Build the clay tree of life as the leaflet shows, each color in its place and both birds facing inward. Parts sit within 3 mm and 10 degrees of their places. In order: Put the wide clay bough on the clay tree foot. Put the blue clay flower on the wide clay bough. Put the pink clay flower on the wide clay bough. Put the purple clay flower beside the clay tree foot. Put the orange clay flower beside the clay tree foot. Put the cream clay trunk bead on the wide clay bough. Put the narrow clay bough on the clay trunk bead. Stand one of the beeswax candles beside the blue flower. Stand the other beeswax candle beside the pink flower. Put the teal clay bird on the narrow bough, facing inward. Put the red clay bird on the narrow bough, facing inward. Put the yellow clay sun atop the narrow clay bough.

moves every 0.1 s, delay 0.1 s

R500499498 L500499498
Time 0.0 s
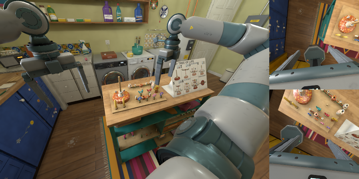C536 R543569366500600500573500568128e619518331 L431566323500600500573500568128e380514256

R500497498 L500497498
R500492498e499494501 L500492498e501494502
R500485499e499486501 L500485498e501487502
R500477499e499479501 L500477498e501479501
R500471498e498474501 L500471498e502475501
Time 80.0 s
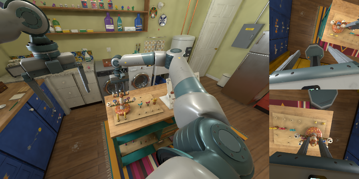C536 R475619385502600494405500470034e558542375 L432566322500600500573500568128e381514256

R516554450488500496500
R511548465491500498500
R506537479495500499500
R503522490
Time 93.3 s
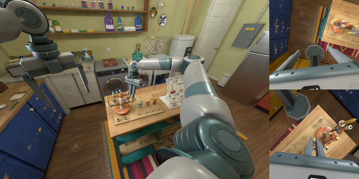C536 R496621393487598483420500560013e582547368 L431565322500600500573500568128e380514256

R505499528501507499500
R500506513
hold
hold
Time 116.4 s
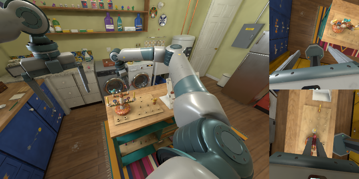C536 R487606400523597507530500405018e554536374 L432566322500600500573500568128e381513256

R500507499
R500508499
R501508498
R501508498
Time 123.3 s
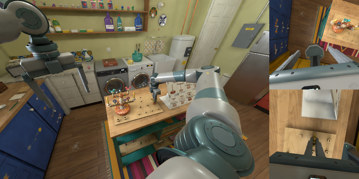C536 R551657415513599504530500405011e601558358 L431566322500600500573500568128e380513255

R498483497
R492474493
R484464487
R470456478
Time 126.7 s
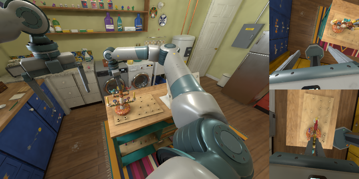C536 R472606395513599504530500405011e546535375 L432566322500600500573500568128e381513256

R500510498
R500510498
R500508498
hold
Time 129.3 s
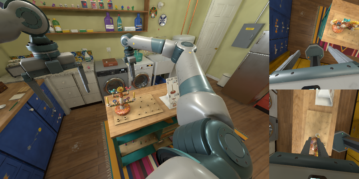C536 R499588414513599504530500404026e565532371 L431566322500600500573500568128e380513255

R503498500
hold
hold
hold
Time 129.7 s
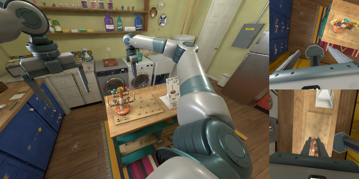C536 R501588415513599504530500404026e566532371 L431566322500600500573500568128e381513255

hold
hold
hold
hold
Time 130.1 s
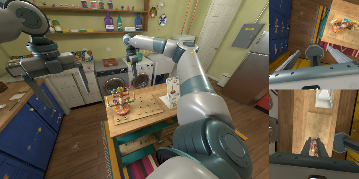C536 R501588415513599504530500404026e566532371 L431566322500600500573500568128e381513255

hold
hold
hold
hold
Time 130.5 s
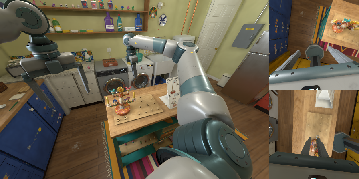C536 R501588415513599504530500404026e566532371 L431566322500600500573500568128e381513255

done
